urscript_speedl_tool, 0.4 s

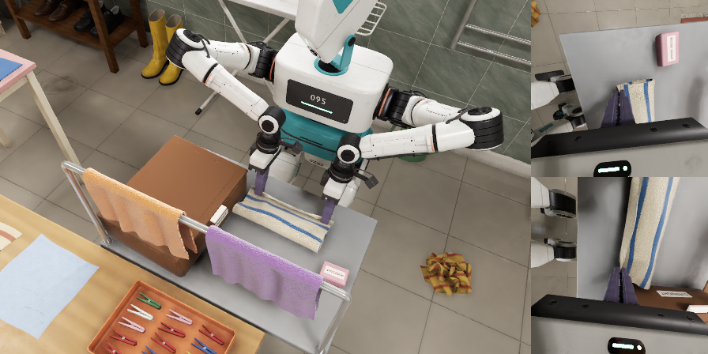R 20 1027 733, -10 97 -20, -43 -23 -87, 4. L 217 1027 636, -10 97 -21, -43 -23 -87, 4. Base. Camera 1066, 3 79 61, 100 -4 0

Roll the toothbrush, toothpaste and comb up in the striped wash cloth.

speedl(in_tool([0.001, -0.034, 0.023, -0.06, 0.00, 0.00]), a=5) # right
rq_move(255) # right
speedl(in_tool([0.001, -0.035, 0.023, -0.06, 0.00, 0.00]), a=5) # left
rq_move(255) # left
set_base([0.000, 0.000, 0.000])
